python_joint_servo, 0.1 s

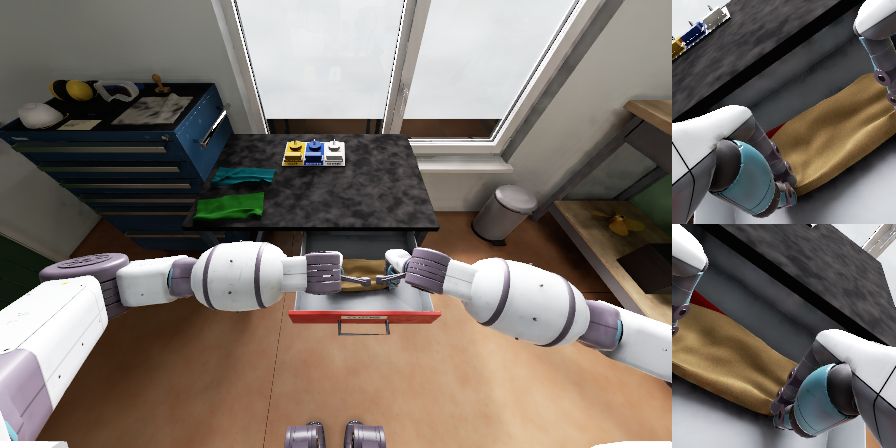R joints 54 56 -66 129 22 -77 71, 497 -177 737, -16 0 -99, 99 0 -16, 0, tips 19 50 154, 30 60 154, 6 63 155. L joints 73 37 -89 124 22 -88 88, 492 8 732, -17 0 -99, -99 0 17, 0, tips 21 -47 154, 30 -64 155, 5 -61 154. Torso joints 466. Base. Head 0 52. Camera 199 0 1418, 62 0 -79, 0 -100 0
right.servo_j([0.941, 0.985, -1.151, 2.256, 0.382, -1.338, 1.235])
right.gripper.move(0.000)
right.move_thumb(0.019, 0.050, 0.154)
right.move_index(0.030, 0.060, 0.154)
right.move_middle(0.006, 0.063, 0.155)
left.servo_j([1.274, 0.641, -1.550, 2.167, 0.381, -1.532, 1.539])
left.gripper.move(0.000)
left.move_thumb(0.021, -0.047, 0.154)
left.move_index(0.030, -0.064, 0.155)
left.move_middle(0.005, -0.061, 0.154)
torso.move(0.466)
base.move(0.000, 0.000, 0.000)
head.move(0.000, 0.907)

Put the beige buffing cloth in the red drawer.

right.servo_j([0.943, 0.993, -1.169, 2.262, 0.420, -1.346, 1.238])
right.move_thumb(0.022, 0.065, 0.150)
right.move_index(0.029, 0.053, 0.151)
right.move_middle(0.006, 0.059, 0.153)
left.servo_j([1.263, 0.637, -1.551, 2.169, 0.414, -1.547, 1.537])
left.move_thumb(0.022, -0.063, 0.149)
left.move_index(0.029, -0.053, 0.152)
left.move_middle(0.006, -0.059, 0.153)
